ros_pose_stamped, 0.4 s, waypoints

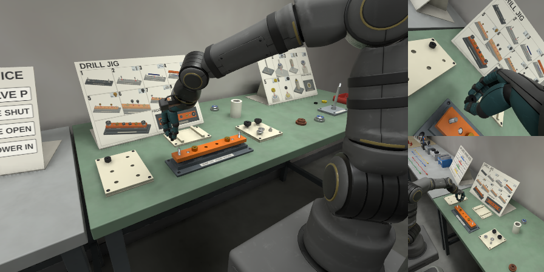R 478 161 99, 0 1 -100, 100 5 1, 13, tips 13 27 105, 20 52 105, 5 52 105. Base. Camera -48 383 369, 76 -48 -44, -53 -85 0
pose: {position: {x: 0.4780, y: 0.1613, z: 0.0993}, orientation: {x: -0.688, y: -0.726, z: -0.004, w: 0.001}}
gripper: {position: 0.0126}
thumb: {thumb_x: 0.0126, thumb_y: 0.0269, thumb_z: 0.1045}
index: {index_x: 0.0196, index_y: 0.0520, index_z: 0.1054}
middle: {middle_x: 0.0051, middle_y: 0.0523, middle_z: 0.1048}
base: {forward: 0.0000, left: 0.0000, turn_left: 0.000}

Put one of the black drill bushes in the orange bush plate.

pose: {position: {x: 0.4537, y: 0.0797, z: 0.0935}, orientation: {x: -0.693, y: -0.721, z: 0.000, w: 0.000}}
gripper: {position: 0.0000}
thumb: {thumb_x: 0.0130, thumb_y: 0.0325, thumb_z: 0.1020}
index: {index_x: 0.0189, index_y: 0.0477, index_z: 0.1042}
middle: {middle_x: 0.0050, middle_y: 0.0503, middle_z: 0.1041}
base: {forward: 0.0003, left: -0.0004, turn_left: 0.000}
